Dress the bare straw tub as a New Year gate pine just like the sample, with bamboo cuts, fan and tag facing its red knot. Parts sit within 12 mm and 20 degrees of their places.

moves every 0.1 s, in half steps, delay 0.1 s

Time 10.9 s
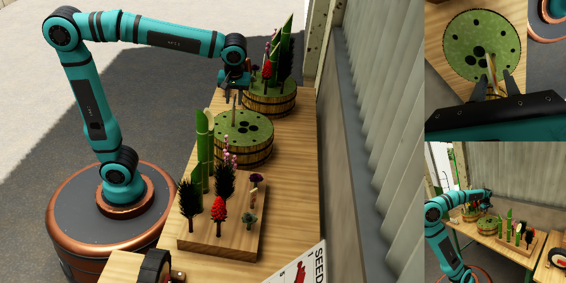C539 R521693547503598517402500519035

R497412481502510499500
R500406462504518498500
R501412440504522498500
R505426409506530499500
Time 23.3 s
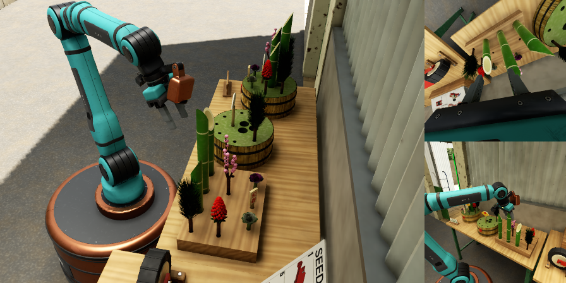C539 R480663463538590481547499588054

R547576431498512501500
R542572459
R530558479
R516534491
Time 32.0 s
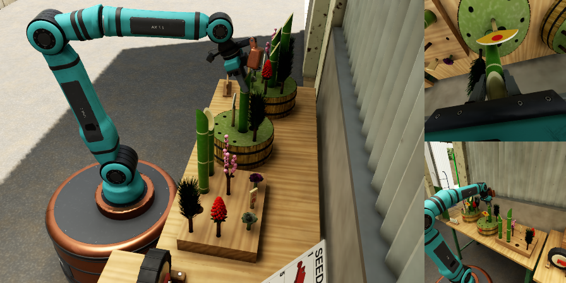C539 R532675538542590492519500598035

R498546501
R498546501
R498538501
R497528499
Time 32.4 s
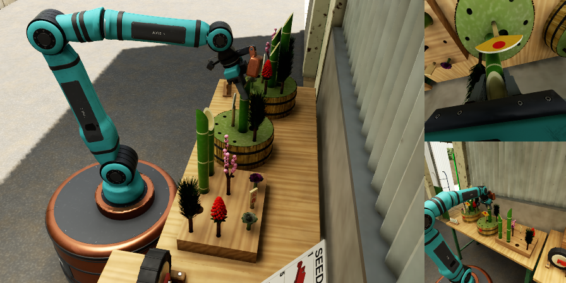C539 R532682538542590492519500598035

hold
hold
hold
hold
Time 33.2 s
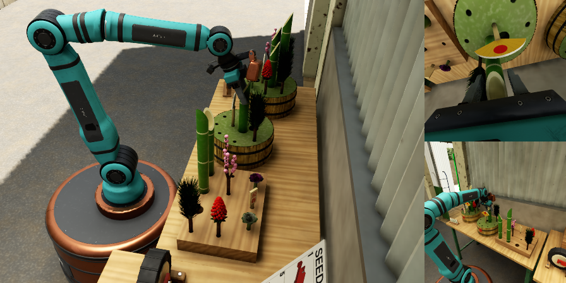C539 R532684538542590492519500598052

hold
hold
hold
R496484500
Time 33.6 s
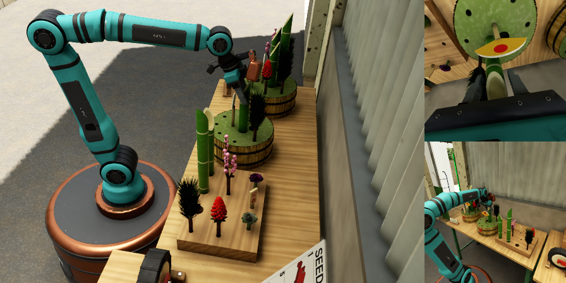C539 R532684538542590492519500598052

R491466500
R483442502
R471426502
R451426502
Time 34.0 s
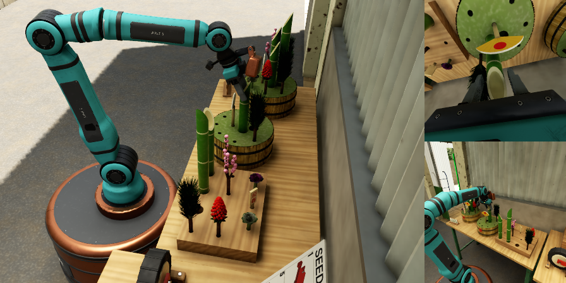C539 R530677538542591492519500598052

R427434496
R398450485
R379462470
R370474454
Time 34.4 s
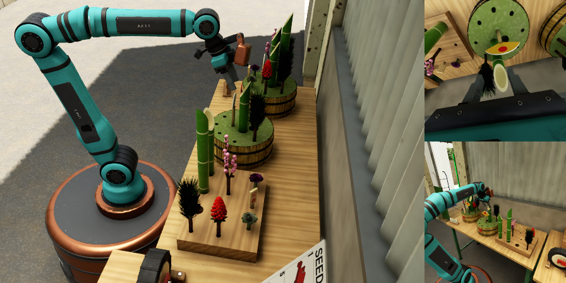C539 R514668536542590492519499598052

R373480439498500501505
R379486425
R388488411498502501508
R402492403500504500500
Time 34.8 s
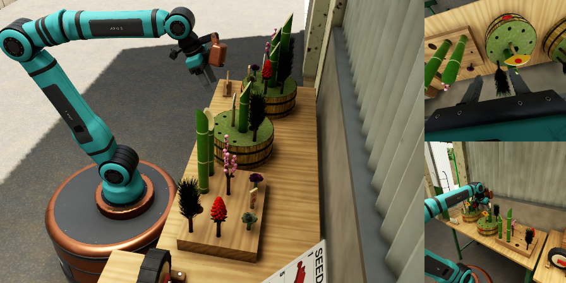C539 R495666523542590492519500598066

R418494399500506500507
R432498396498510501500
R441498391498512501500
R449500386498514501500
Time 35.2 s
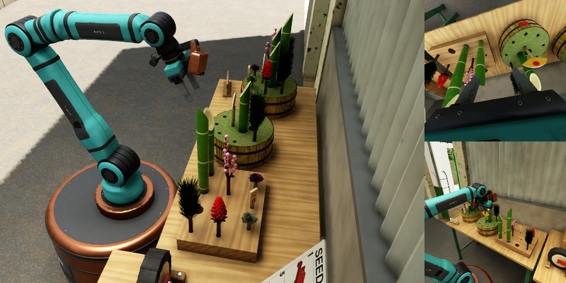C539 R484665509542590491523499597073

R457502380498514501500
R464504371499516503500
R473508362499518503503
R478510355499520503500
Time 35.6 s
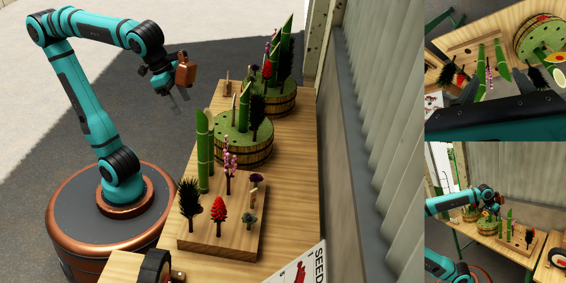C539 R478665490541590488531499595076

R488512352498520501500
R493514349498518501500
R503520350498518501500
R512524350498518501500
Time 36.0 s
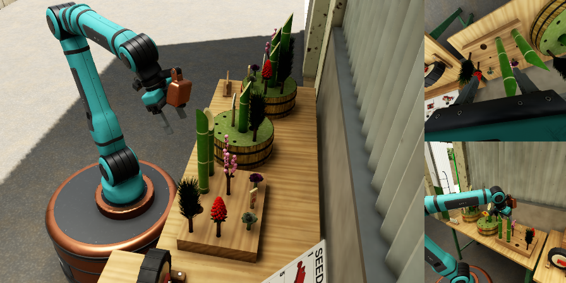C539 R476668467539591484540499592076

R520528353498516501500
R526530356498514501500
R528532368498510501500
R530532383
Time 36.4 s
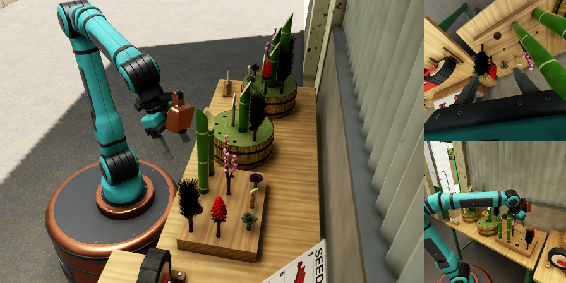C539 R480672444537591481547499588076

R526528413
R520520441
R511512469
hold
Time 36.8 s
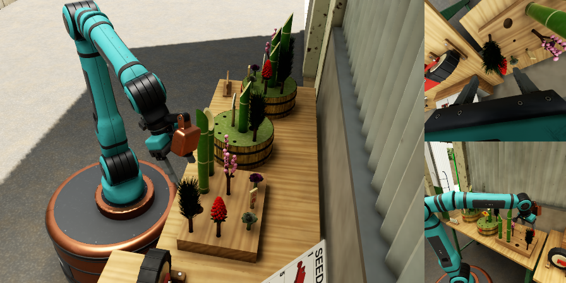C539 R484677432537591480548500588076

R501500497
hold
hold
hold
R502512499
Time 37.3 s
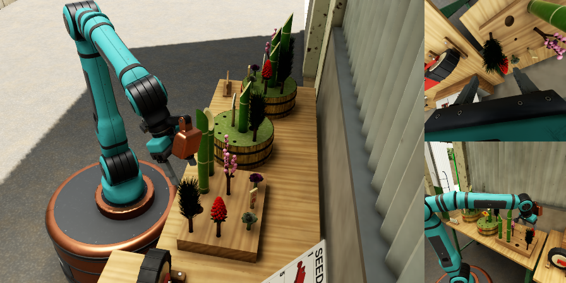C539 R484677431537591479548500588076

R505532497
R511560496
R515580494500500500496
R515584494
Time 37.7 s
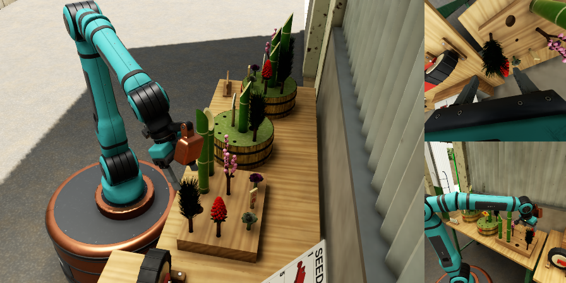C539 R486685430537591480548500588071

R512578493500502500496
R509560495
R505542497500500500497
R504522498
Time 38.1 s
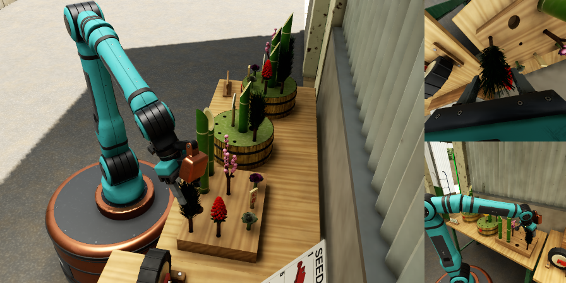C539 R488696429537591479549500587064

hold
hold
R497498504500500500496
hold
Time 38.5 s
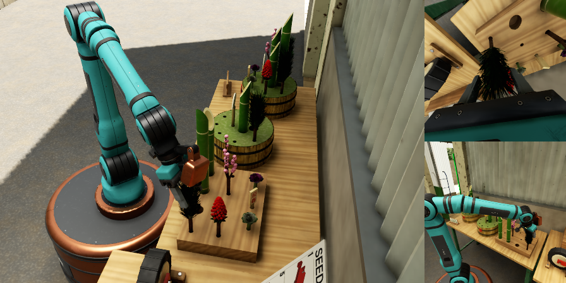C539 R489698429537591480548500588060

R497498504500500500496
hold
R498496501500500500496
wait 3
R499486503
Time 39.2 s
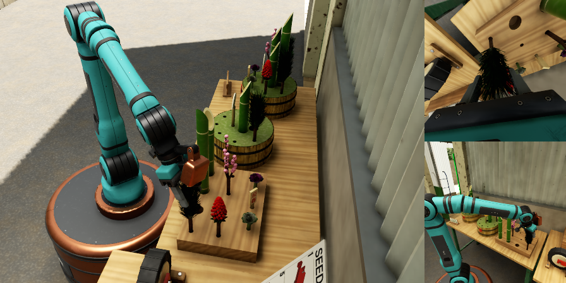C539 R488698429536591480548500588059

R499474503
R499458503
R498448501
R498436501
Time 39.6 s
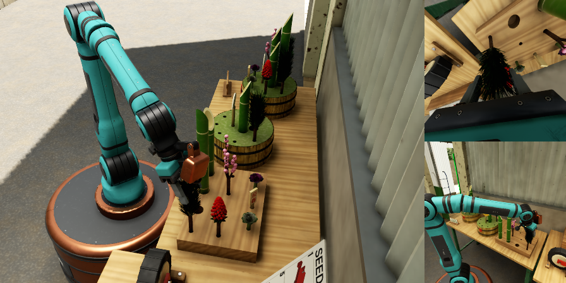C539 R489693429536591480548500587059

R496428505
R489422513
R479420528
R467418552
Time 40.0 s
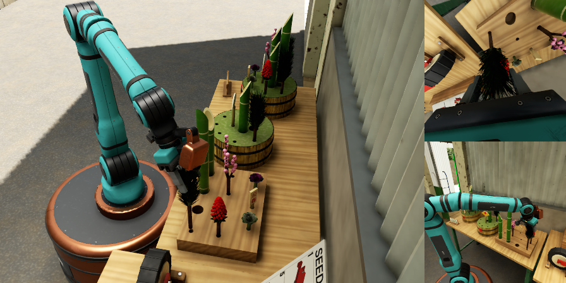C539 R488681430537591480548500588059

R458416578499498498500
R454414600499494498500
R457414613500492500500
R466418621500490500500
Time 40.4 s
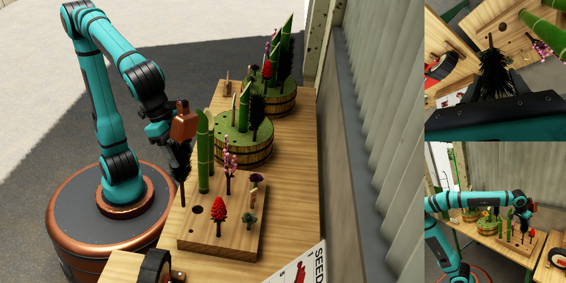C539 R481668444538590480547500589059

R475422625500488500500
R486424628502486499500
R494426631502486499500
R503428631503484501500
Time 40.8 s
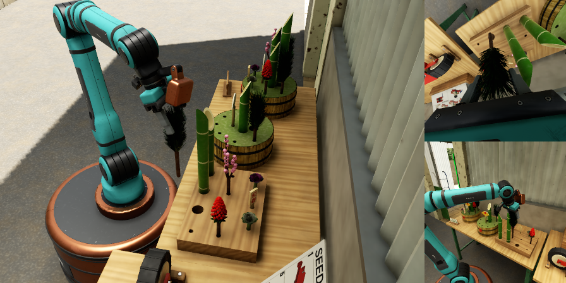C539 R478655464539591482540501591059

R513432632502484499500
R522434632502482499500
R532436630502482499500
R541438630502482499500
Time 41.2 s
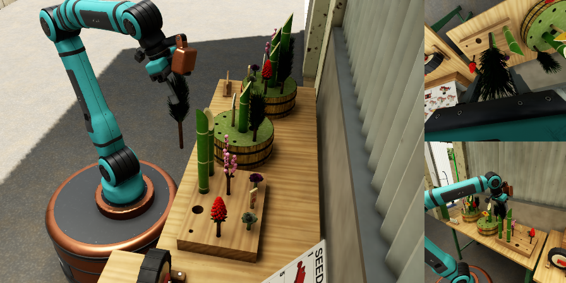C539 R481645486540591486532501595059

R549442628502482499500
R556446624502482499500
R562452621502480499500
R571456618502480499500
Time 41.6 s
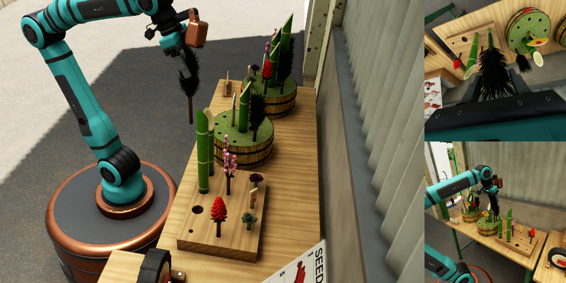C539 R489636506541591490523501597059

R580460618502480499500
R587466619502480499500
R593470616502480499500
R599478615502480499500
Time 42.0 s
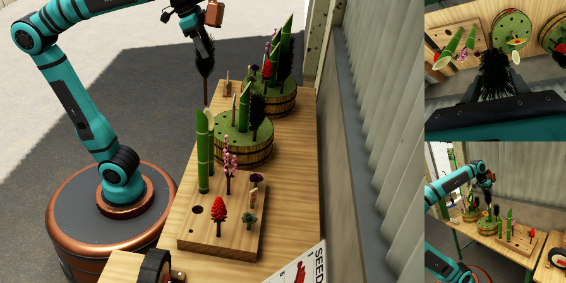C539 R502630525542591494512501599059

R603484610502482499500
R610496606503482501500
R615506602503482501500
R617520593502484499500
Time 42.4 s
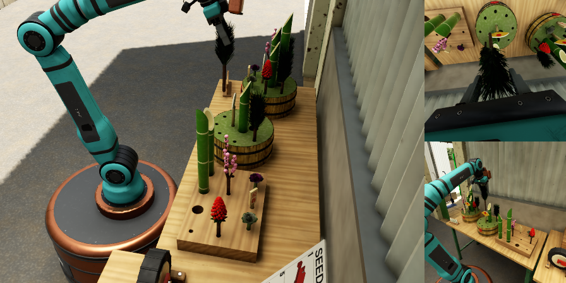C539 R519628542542591498502501600059

R617534589502484499500
R611554578502486499500
R608572569502486499500
R596594555502486499500
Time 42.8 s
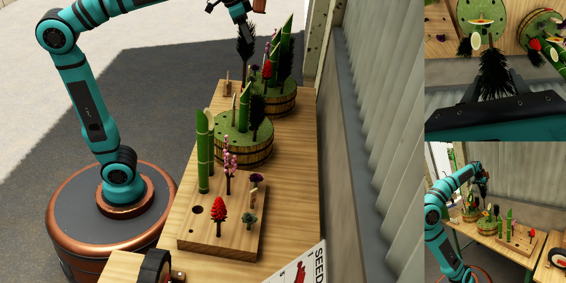C539 R537636555542591502494500600059

R583610544500488500500
R559616529500490500500
R542614518
R521594509501496497500
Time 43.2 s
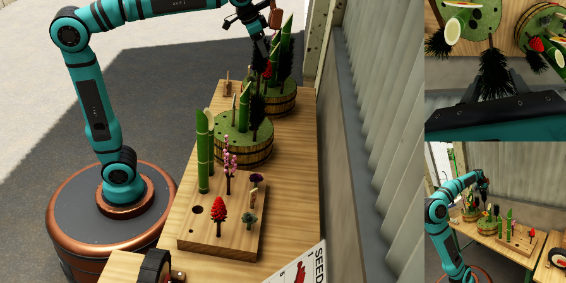C539 R549654561541591505488500599059

R509570504
R503540501
hold
hold
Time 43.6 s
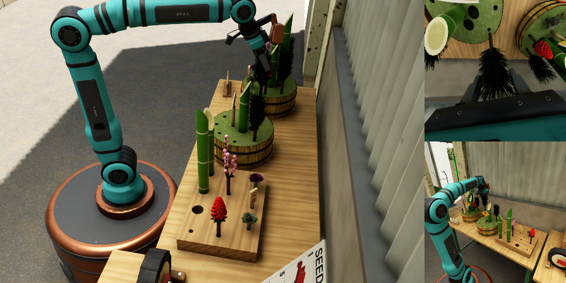C539 R550663561542590505487500599059

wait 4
R497496499
hold
hold
R496510497
R496524497
R496536497
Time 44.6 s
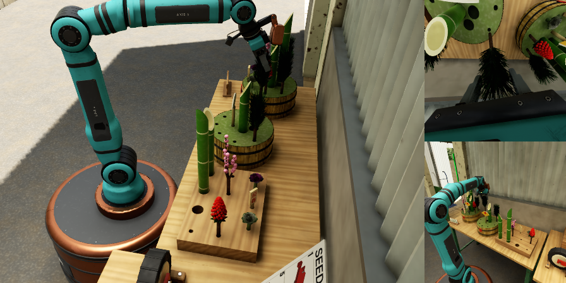C539 R550664561542591505487500599059

R495540498
R496538500
R496536500
R497538499
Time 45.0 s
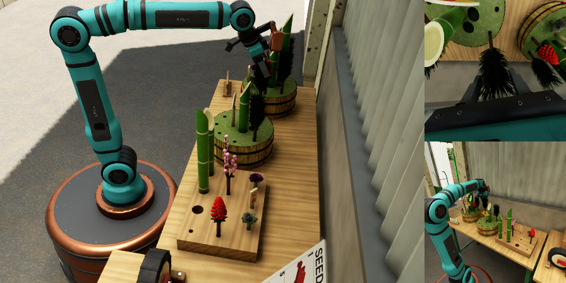C539 R550670561542591505487500599059

R497542499
R497546499
R497546499
R497538499
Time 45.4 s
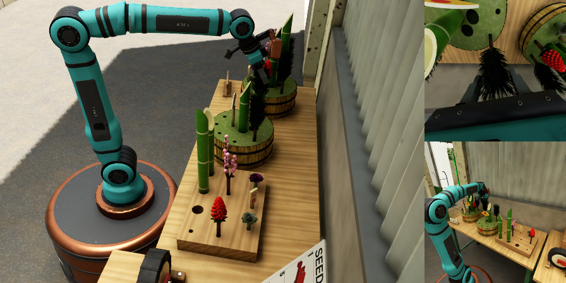C539 R550678561542591505487500599059

R499526498
R497514499
hold
R498500501
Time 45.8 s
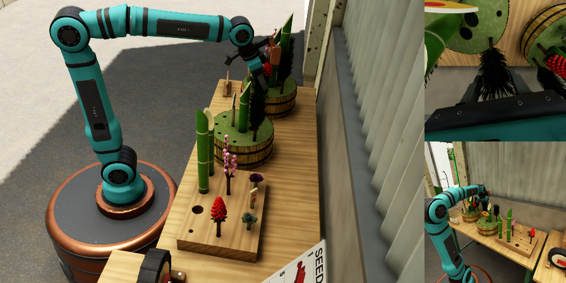C539 R550682561542590505487500599059

R498498501498500501500
hold
hold
hold
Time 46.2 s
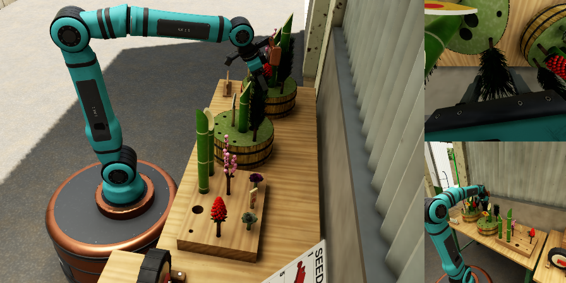C539 R550683561542591505487500599059

hold
hold
hold
R497496499500500500516
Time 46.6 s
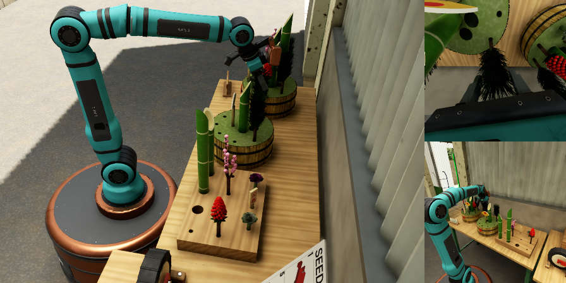C539 R550683561542591505487500599059

hold
hold
R499498498
hold
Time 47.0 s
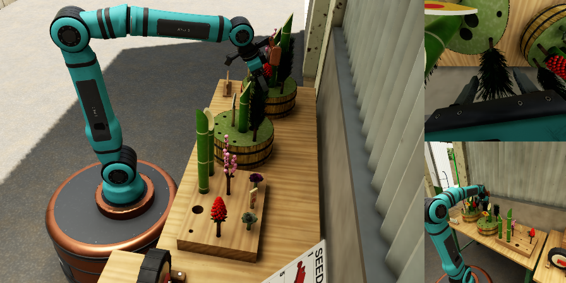C539 R549682561542591505487500599075

hold
hold
hold
hold
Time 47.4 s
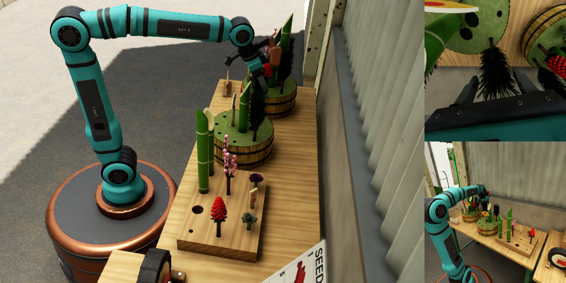C539 R550682561542591505487500599075

R494484501
R490464499
R483434498
R474410494501498502500
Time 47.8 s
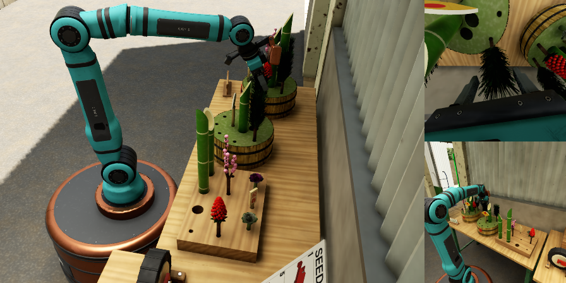C539 R549680561542591505487500599075

R458392486501494502500
R442386477500490504500
R425396463499486507500
R416414446499482510489
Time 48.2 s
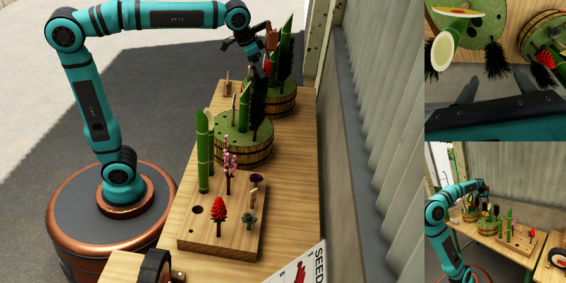C539 R542663558540591507484500599075

R413440424497478511500
R419462405497474511480
R428482389496472514500
R437496377494470515500
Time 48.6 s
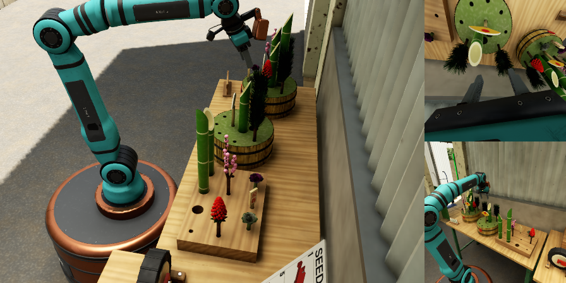C539 R529653546534593510472500596054

R443508370494470515500
R442514365493470513500
R439520367493470513500
R432526371492470514497
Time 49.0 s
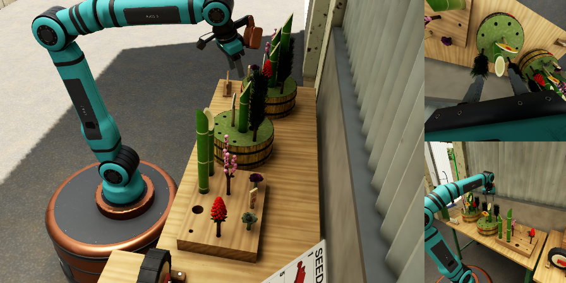C539 R520654526525596513456500590054

R424530377492472514500
R418534383491474512500
R418534395493478508500
R423534410495484507500
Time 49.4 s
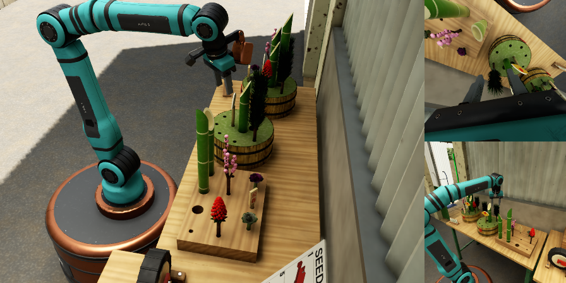C539 R508659506517598512442500582051

R439530433496490505500
R456522453496494505500
R474514473
R486506487
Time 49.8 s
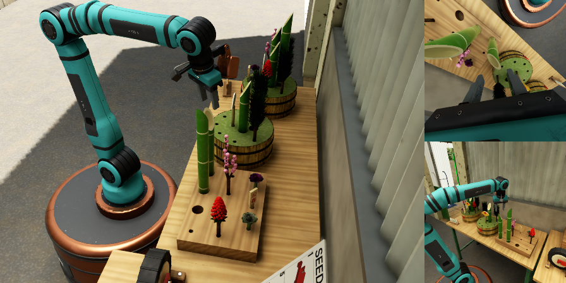C539 R499664495514598512437500578051

hold
hold
hold
R498510501
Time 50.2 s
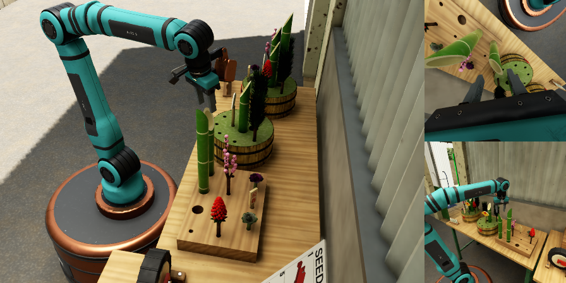C539 R498664494513598511437500578051

R501524502
R502548504
R505566504
R505578504
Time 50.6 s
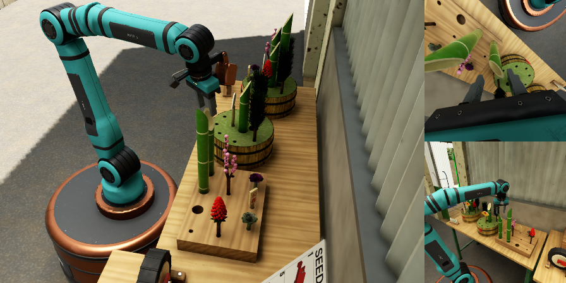C539 R498671495513599511437500578051

R505580504500500500496
R503570505
R502560504499500498497
R500544504
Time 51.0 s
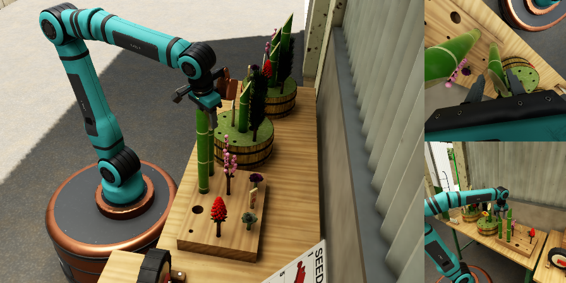C539 R499683495513599511437500578044

R499530503
R499516503500500500500
hold
hold
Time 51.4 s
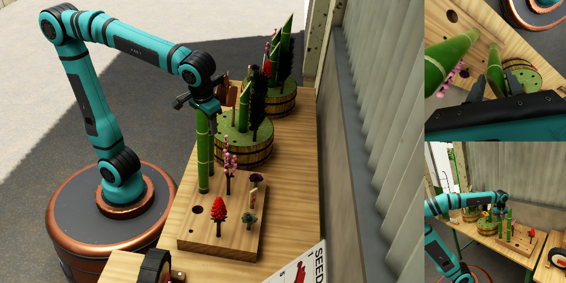C539 R500687496514599511437500578044

R498498501500500500493
hold
R497498499500500500493
R497498499500500500493
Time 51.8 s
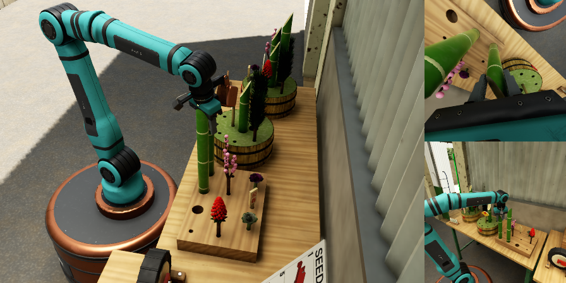C539 R500687496513599511437500578035

hold
R498498501
R498498501500500500493
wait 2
R498488501
R498476501
R498458501
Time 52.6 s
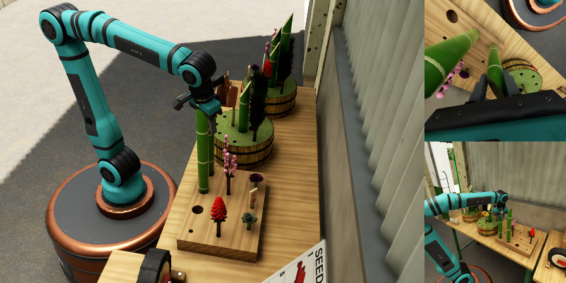C539 R500687495513599511437500578035

R498446501
R498434501
R496426502500502500500
R494412506500508500500
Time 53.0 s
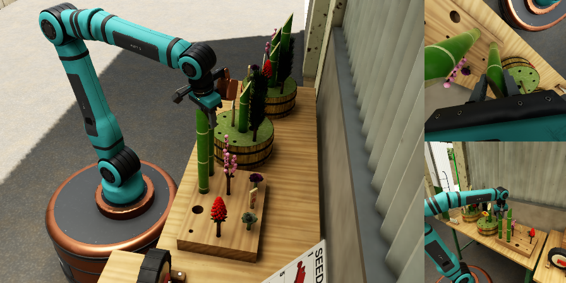C539 R500678495513599511437500578035

R488400516500518500500
R481388533500532500500
R477382554500544500500
R479382575500554500500
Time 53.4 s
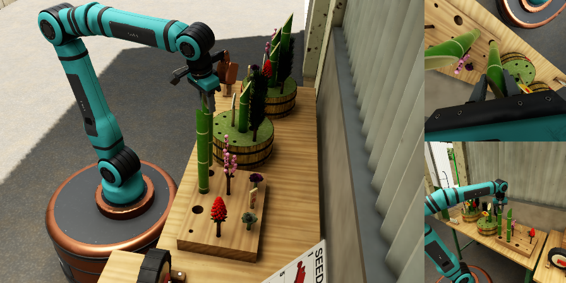C539 R498663498514599509446500584035

R487386589499562498500
R498392597501568497500
R511400599501572497500
R522408595502574499500
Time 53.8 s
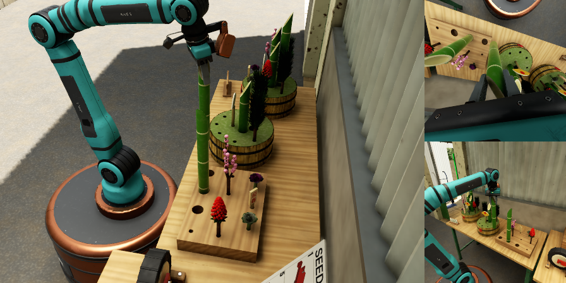C539 R496645512517599503478501598035

R530414593502574499500
R537420589502574499500
R543426588502574499500
R551432586502574499500
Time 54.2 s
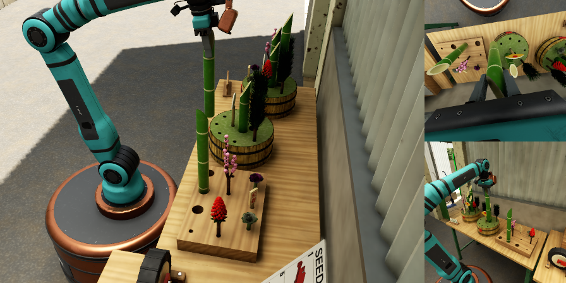C539 R501631527517598496519501598035

R557436583502574499500
R565440581500574500500
R571446580500572500500
R579458578500572500500
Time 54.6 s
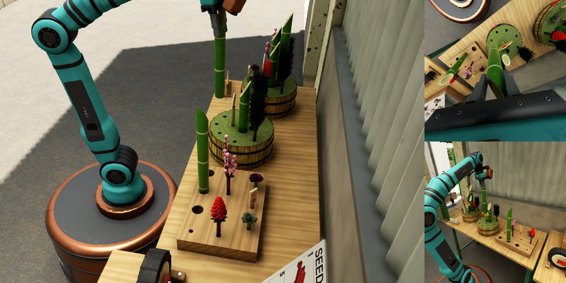C539 R511621541514598490557500582035

R584472570502570499500
R581496556502564499500
R574520539502556499500
R561552519500554500500
